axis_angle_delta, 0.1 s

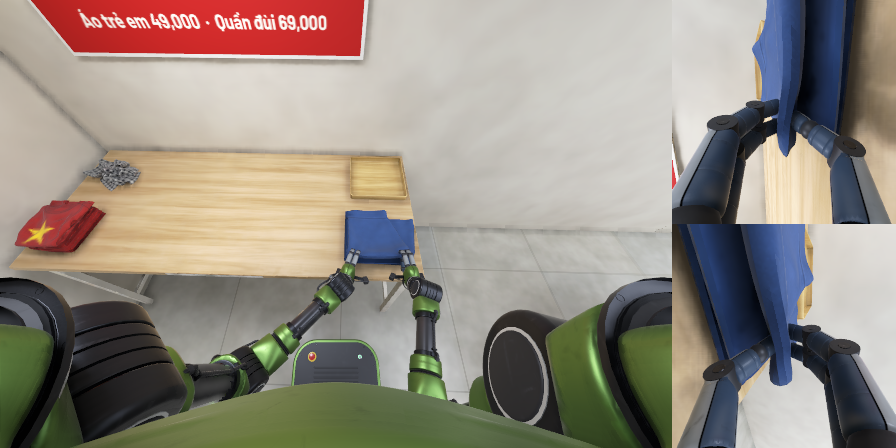R 493 -277 872, 95 4 -30, 30 2 95, 3, tips 0 -12 145, 12 8 146, -12 8 147. L 496 -79 869, 89 -33 -30, -28 11 -95, 4, tips 0 12 145, 12 -10 147, -12 -8 148. Base. Head 0 57. Camera 102 -1 1719, 54 0 -84, 0 -100 0

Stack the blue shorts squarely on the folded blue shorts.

right position: -0.6 0.7 -0.7; rotation: 0.08 0.13 0.99 0.5; gripper: 0.0; thumb: 0.0 3.2 -2.0; index: 0.0 -2.4 -1.4; middle: 0.0 -2.7 -1.5
left position: -0.6 0.7 -0.7; rotation: -0.22 -0.41 -0.89 0.1; gripper: 0.0; thumb: 0.0 -3.2 -1.9; index: 0.0 2.7 -1.5; middle: 0.0 2.8 -1.6
